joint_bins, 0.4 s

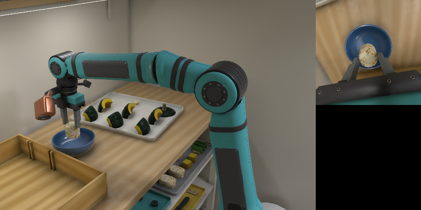R joints -16 7 90 0 83 -89, 709 187 114, 0 0 -100, -97 -26 0, 50. Base. Camera -240 724 668, 63 -66 -42, -72 -69 1

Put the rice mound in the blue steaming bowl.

128 128 131 128 125 128 114 128 128 128
